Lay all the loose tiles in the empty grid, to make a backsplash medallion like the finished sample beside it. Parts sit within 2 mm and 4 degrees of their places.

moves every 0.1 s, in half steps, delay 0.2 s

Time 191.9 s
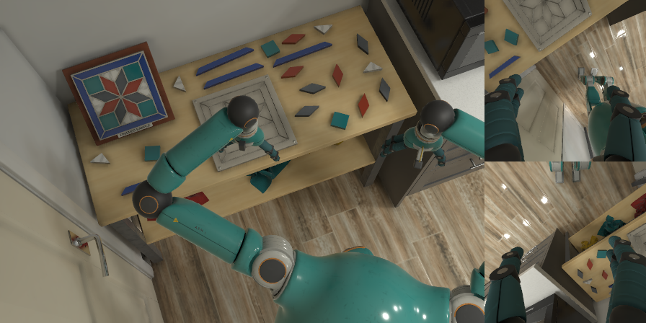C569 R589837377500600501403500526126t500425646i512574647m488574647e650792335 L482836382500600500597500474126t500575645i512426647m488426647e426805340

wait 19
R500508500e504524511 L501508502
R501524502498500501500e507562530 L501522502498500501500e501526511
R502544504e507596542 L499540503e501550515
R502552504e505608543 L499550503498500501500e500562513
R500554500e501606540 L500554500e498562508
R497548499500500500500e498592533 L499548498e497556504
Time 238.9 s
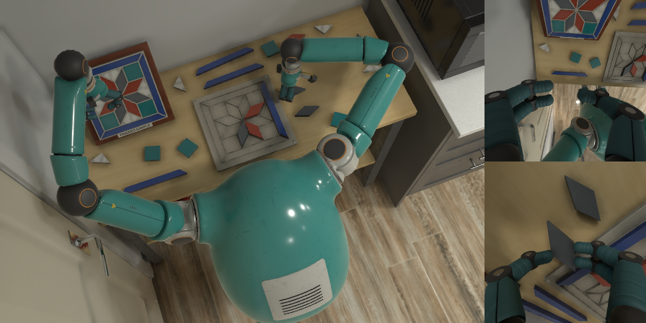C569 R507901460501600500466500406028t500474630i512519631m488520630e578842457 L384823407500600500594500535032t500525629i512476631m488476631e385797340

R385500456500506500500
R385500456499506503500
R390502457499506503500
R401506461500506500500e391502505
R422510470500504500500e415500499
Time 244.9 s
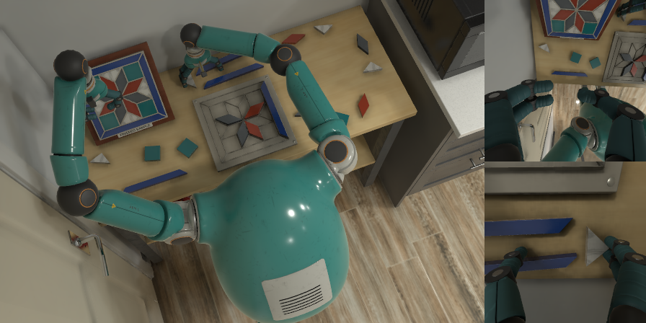C569 R439908485500600500407500462119t500431646i512567647m488568647e509850459 L384823407500600500594500535032t500525629i512476631m488476631e385797340

R485500493
hold
R495500498
hold
R500500500
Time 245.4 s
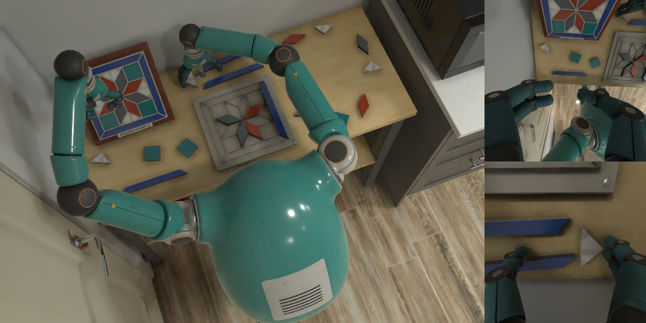C569 R437908484500600500407500462119t500431646i512567647m488568647e507850458 L384823407500600500594500535032t500525629i512476631m488476631e385797340

R500498500t500504500i500496500m500496500
R495498498t500512500i500488500m500488500
R489498497
R483496493t500509500i500489500m500489500
R476492490t500505500i500489500m500489500
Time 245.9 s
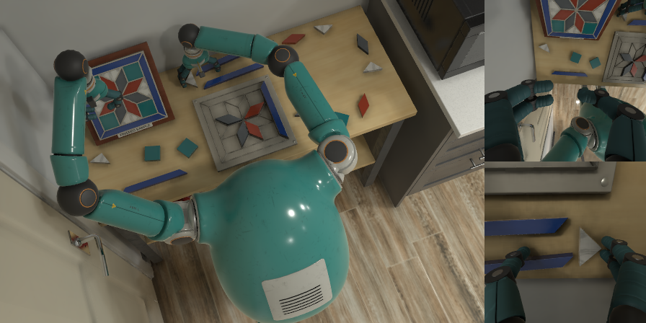C569 R436908483500600500407500462100t500441646i512558647m488558647e506850458 L384823407500600500594500535032t500525629i512476631m488476631e385797340

R471490489t500504500i500489500m500489500
R471490489t500505499i500489496m500489496
R475492491t500507499i500488491m500488491
R481496494t500508499i500487485m500487485
R489498497t500509496i500488487m500488487
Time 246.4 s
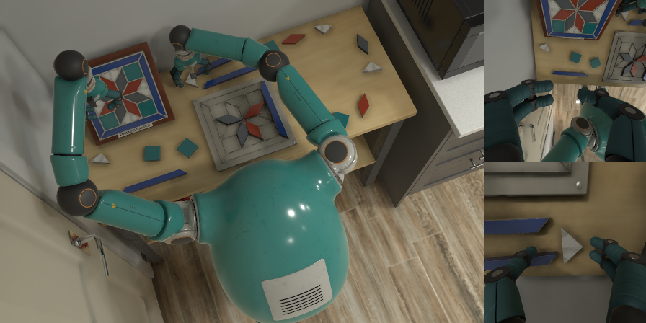C569 R429906481500600500407500462075t500449646i512541643m488541643e498849453 L384823407500600500594500535032t500525629i512476631m488476631e385797340

Rt500509493i500490492m500489492
Rt500509490i500497497m500497497
Rt500512487i500496499m500495499
Rt500511491i500497500
Rt500509494
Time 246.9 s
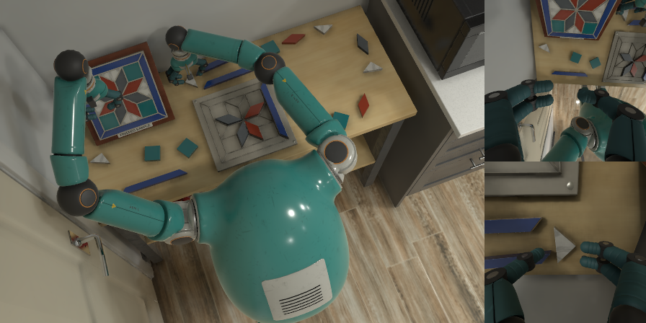C569 R427906480500600500407500462047t500464635i512528631m488528631e496850452 L384823407500600500594500535032t500525629i512476631m488476631e385797340

Rt500503501i500499500m500499500
Rt500496503i500498499m500498499
Rt500494502i500499500m500499500
Rt500503498m500500501
Rm500501500
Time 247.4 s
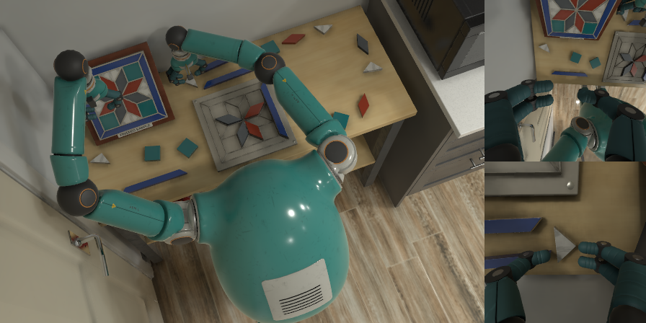C569 R427906480500600500407500462040t500468632i512525630m488525630e497850452 L384823407500600500594500535032t500525629i512476631m488476631e385797340

hold
R500502500t500505499i500496500m500496500
R503518501t500505500i500495500m500495500
R507534501i500495500
R504528500t500503500i500495500m500495500
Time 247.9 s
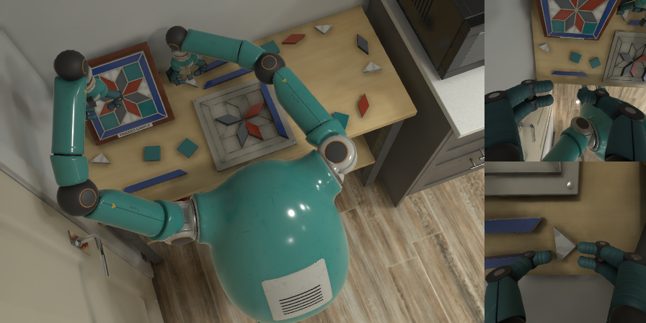C569 R428907480500600500407500462030t500475630i512522631m488523631e497850452 L384823407500600500594500535032t500525629i512476631m488476631e385797340

R500512500t500503500i500495500m500495500
Rt500503500i500495500m500495500
R497500499t500503500i500495500m500495500
Rt500499500i500499500m500499500
Rt500501498i500499499m500499499
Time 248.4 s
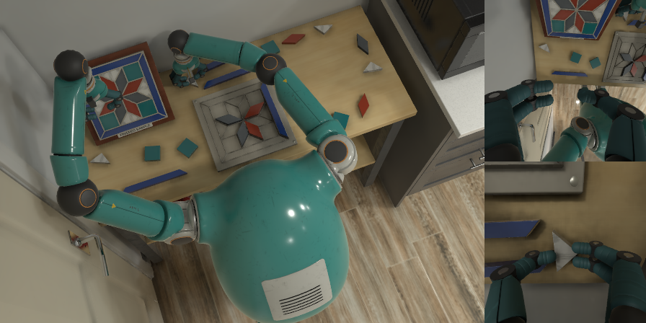C569 R428911480500600500407500462021t500479630i512516631m488517631e497852453 L384823407500600500594500535032t500525629i512476631m488476631e385797340

Rt500503497i500498498m500498498
Rt500503498
Rt500504499i500497499m500497499
hold
hold
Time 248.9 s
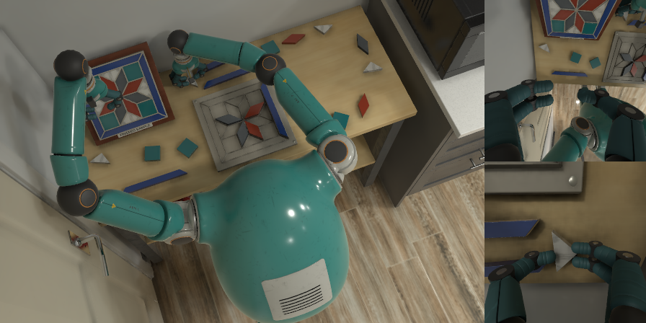C569 R428911480500600500407500462021t500479629i512516631m488517630e497852453 L384823407500600500594500535032t500525629i512476631m488476631e385797340

R500494500
R502486499
R502472499
R505462497500494500500e507470501
R516462491500482500500e526472511
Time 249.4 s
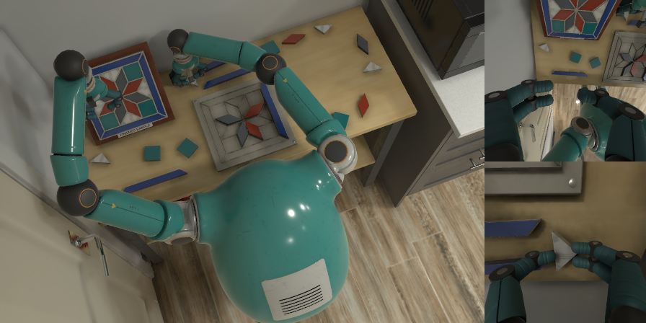C569 R428908480500600500407500462021t500479630i512516631m488517631e498851453 L384823407500600500594500535032t500525629i512476631m488476631e385797340

R530468484500468500500e544474522
R549480473498448501500
R562486464498430501500
R573496458500420500500
R576498456500414500500
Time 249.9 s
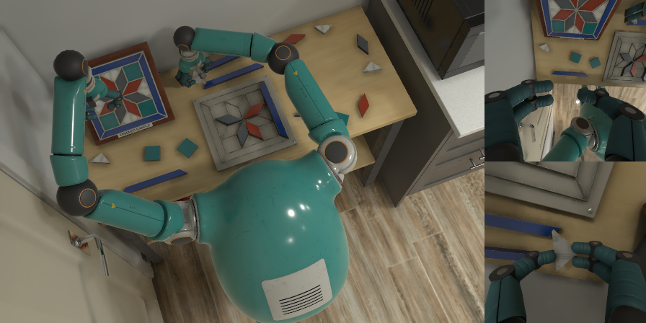C569 R438901475500600500428500431021t500479630i512516631m488517631e511845460 L384823407500600500594500535032t500525629i512476631m488476631e385797340

R578500455497412499500e582496521
R576500456497414499500
R573502458500418500500
R566506462500424500500
R552510469497440499500
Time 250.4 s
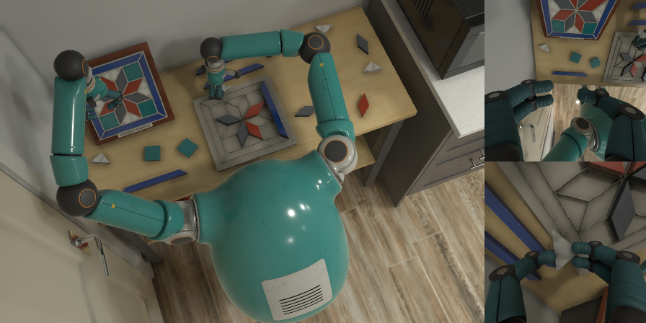C569 R458901463499600501498501400021t500479630i512516631m488517631e533845465 L384823407500600500594500535032t500525629i512476631m488476631e384797339

R538512477497458499500
R522508486499474498500e521496500
R510504492500488500500e509496500
R504500498500496500500e504498500
hold
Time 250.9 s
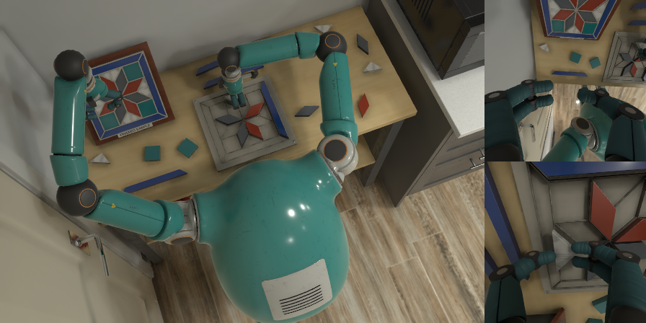C569 R467903458500600500534500406021t500479630i512516631m488517631e542846466 L384823407500600500594500535032t500525629i512476631m488476631e384797340

hold
hold
hold
R500514500
R500526500500502500500
R500526500
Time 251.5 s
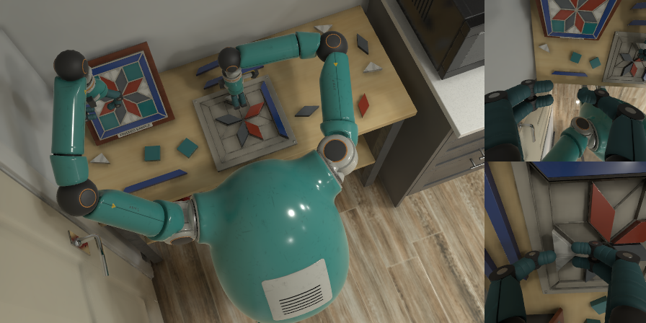C569 R467904458500600500534500406021t500479630i512516631m488517631e542846466 L384823407500600500594500535032t500525629i512476631m488476631e385797340

R500516500
hold
R500502500
hold
hold
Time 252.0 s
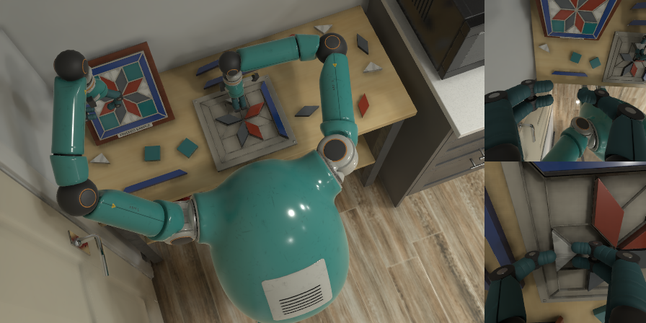C569 R467908458500600500533500406021t500479630i512516631m488517631e542849466 L384823407500600500594500535032t500525629i512476631m488476631e385797340

hold
R500500500t500502499i500498499m500498499
Rt500499500i500499500m500499500
R504486503t500498500i500502500m500502500
R507470505t500497500i500503500m500503500
R519458517500502500500t500495500i500507500m500507500
R535460531500504500500t500489501i500514500m500514500
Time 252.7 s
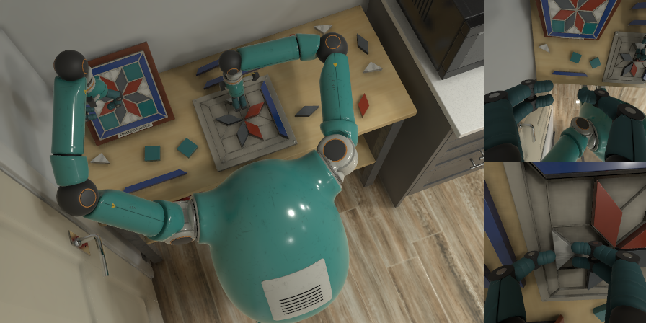C569 R468905459500600500533500406023t500477630i512517631m488518631e543847466 L384823407500600500594500535032t500525629i512476631m488476631e385797340

R558472548500506500500t500486506i500521510m500520510
R576486563500508500500t500483514i500521515m500520515e572492490
R588496573500510500500t500487513e581496485
R592500577500510500500i500506506e579498482
R593502579499508498500e569498480
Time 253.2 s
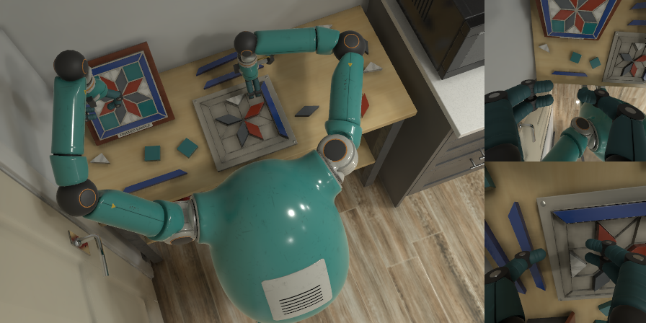C569 R484898472499600500527500404067t500458642i512542644m488542644e559844464 L384823407500600500594500535032t500525629i512476631m488476631e384797340

R593500579500508500500
R595502578502510499500
R594500581502510499500
R593500579502510499500
R593500579502510499500e532496483
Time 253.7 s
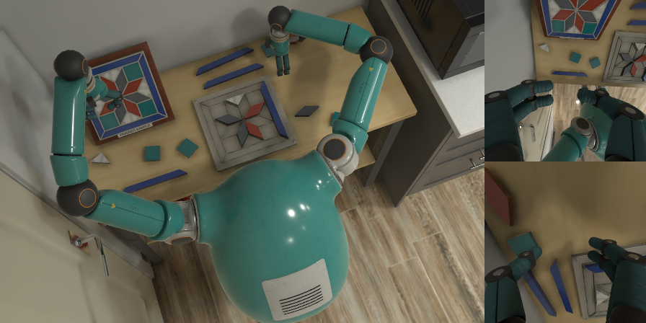C569 R510899494500600500519500402071t500455645i512543646m488543646e575845459 L384823407500600500594500535032t500525629i512476631m488476631e384797340

R593500579502510499500
R593500579500510500500
R589508575500510500500
R580516568502508499500
R563524552502506499500
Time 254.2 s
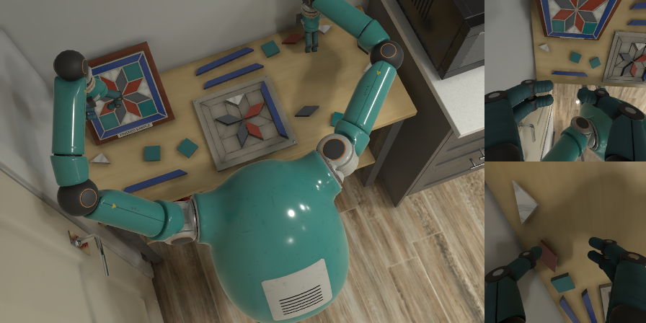C569 R534899515499600499510499400071t500455645i512543646m488543646e581846457 L384823407500600500594500535032t500525629i512476631m488476631e385798340

R543528538502504499500
R526522522
R513512511502502499500
hold
hold
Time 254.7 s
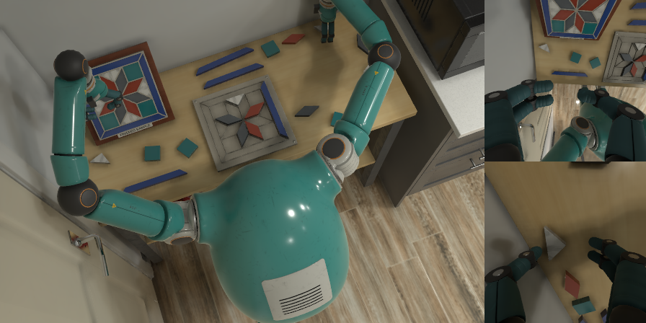C569 R545905524499600500506500400071t500455645i512543646m488543646e579849458 L384823407500600500594500535032t500525629i512476631m488476631e385798340

hold
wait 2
R499506498
R496512497499500498500
R497516499e498498501
R497516499
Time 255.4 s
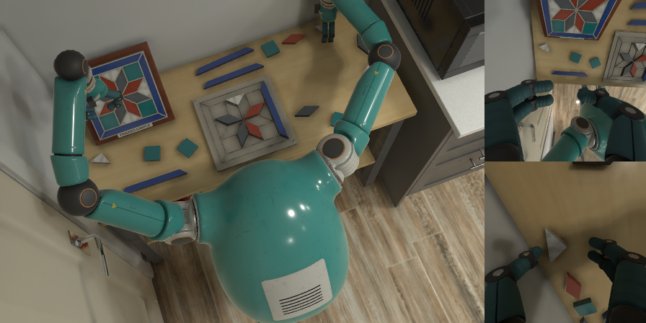C569 R545905524500600500506500400071t500455645i512543646m488543646e579850458 L384823407500600500594500535032t500525629i512476631m488476631e385798340

R500512500
R501508497
R501502493
R500500487
R501498481
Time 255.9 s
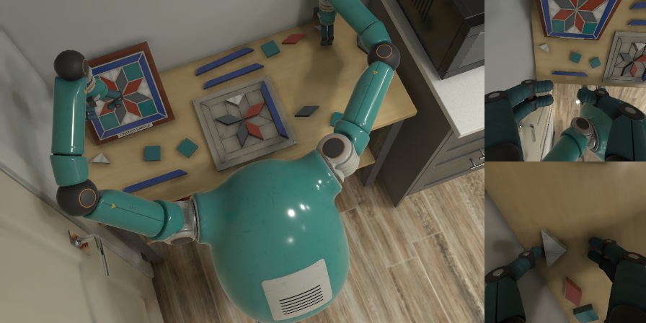C569 R545908523501600500506500400071t500455645i512543646m488543646e580849457 L384823407500600500594500535032t500525629i512476631m488476631e384797340

R501498477
R502500478
R500500484
R501500490
R501500497
